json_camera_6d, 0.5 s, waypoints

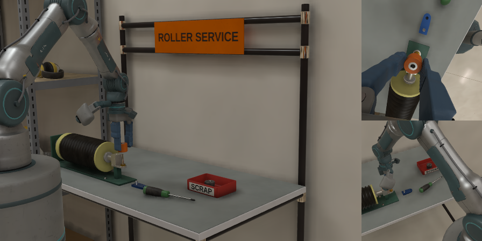R -237 102 1882, 2 98 18, -70 14 -70, 37. Base. Camera 573, -2 -98 -18
{"arm": {"position": [-0.237, 0.102, 1.882], "rotation": [0.715, 0.107, -0.691, -0.698, 0.144, -0.701], "gripper": 0.037}, "base": [0.000, 0.000, 0.000]}

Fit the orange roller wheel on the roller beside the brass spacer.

{"arm": {"position": [-0.237, 0.114, 1.882], "rotation": [0.708, 0.115, -0.697, -0.706, 0.147, -0.692], "gripper": 0.029}, "base": [0.001, 0.000, 0.000]}
